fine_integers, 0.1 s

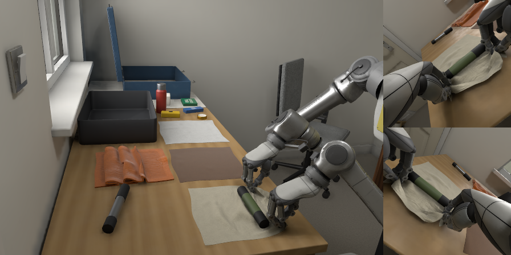R 553 -96 17, 0 1 -100, 100 5 0, 0, tips 20 56 129, 26 64 137, 6 49 130, -11 46 61. L 557 82 17, 0 -1 -100, -99 12 0, 0, tips 20 -56 129, 27 -65 137, 6 -54 131, -11 -46 60. Base. Camera 990 695 551, -24 -90 -36, -97 24 5
55251,-9582,1685,-21618,-22752,-118,0,1992,5616,12899,2602,6436,13661,593,4926,12980,-1083,4613,6051,55684,8193,1701,20782,-23496,47,0,1979,-5558,12936,2735,-6450,13655,568,-5372,13102,-1111,-4635,5992,0,0,0

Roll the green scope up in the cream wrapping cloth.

55399,-9827,1867,-21628,-22562,355,0,2295,8127,11293,2124,3815,12503,486,4022,12452,-1079,4535,6103,55784,8290,2084,20868,-23180,-286,0,2279,-8144,11318,2093,-3850,12512,492,-4111,12492,-1108,-4609,6033,-1,-2,1
